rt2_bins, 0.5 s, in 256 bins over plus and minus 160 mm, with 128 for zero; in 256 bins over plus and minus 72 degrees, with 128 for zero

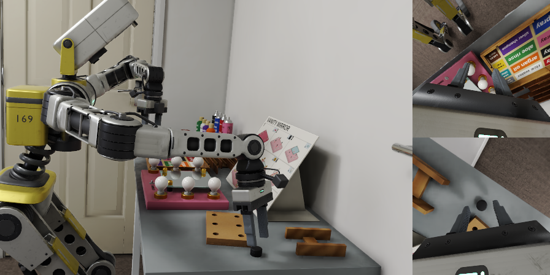R 524 -479 46, 17 -18 -97, -71 -70 0, 52. L 310 159 163, 0 0 -100, 75 66 0, 52. Base. Camera 205 -1303 430, 21 96 -18, 98 -19 8

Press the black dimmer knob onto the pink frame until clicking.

0 128 127 121 128 128 128 135 128 128 128 128 128 128 135 128 128 128
